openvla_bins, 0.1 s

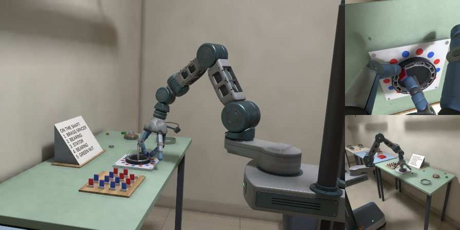R -105 165 1469, -29 96 3, -84 -24 -49, 15, tips 0 -17 158, 115 0 146, 0 17 157, -115 0 145. Base. Camera 456, 5 -99 -16

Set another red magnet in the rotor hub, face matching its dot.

128 128 128 128 128 128 23 128 128 128 129 128 127 128 128 128 127 128 127 128 128 128
